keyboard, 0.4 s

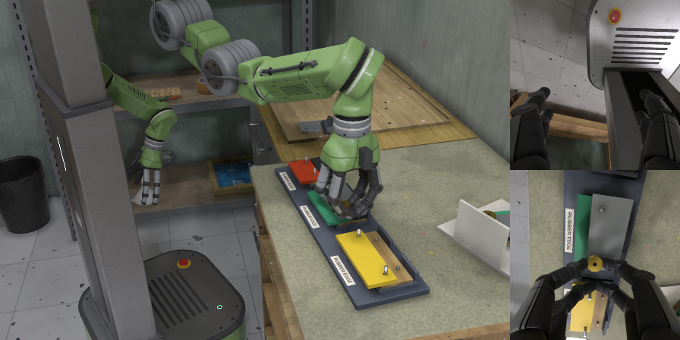R 136 541 786, 0 100 0, 92 -1 40, 17, tips 19 -16 147, 18 17 147, -18 7 143, -18 -6 143. L -410 913 1470, -36 91 -22, 53 0 -85, 126, tips 18 74 147, 18 -74 147, -18 -74 147, -18 74 147. Base. Camera 1465, -3 50 86, 100 5 0

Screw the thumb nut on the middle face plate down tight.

R> a14 w2 e49 x15
